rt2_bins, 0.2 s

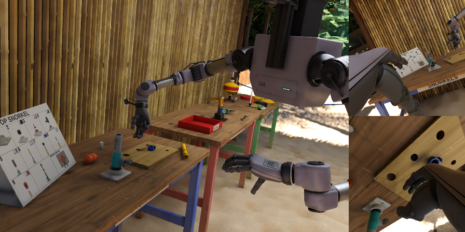R 396 -543 137, 62 69 -36, -44 -7 -90, 40, tips 15 19 125, 23 74 125, 5 74 125, -11 40 66, -27 37 60. L 390 182 202, 17 -64 -75, -52 59 -62, 96, tips 15 12 123, 26 -105 124, 5 -106 125, -16 -106 122, -40 -102 103. Base. Camera 1113 832 587, -55 -80 -22, -83 54 11

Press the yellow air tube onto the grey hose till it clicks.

0 109 130 122 137 153 118 148 128 128 128 128 128 128 128 128 128 128 128 128 128 128 128 128 128 128 128 128 128 0 128 128 128 128 128 128 128 128 128 128 128 128 128 128 128 128 128 128
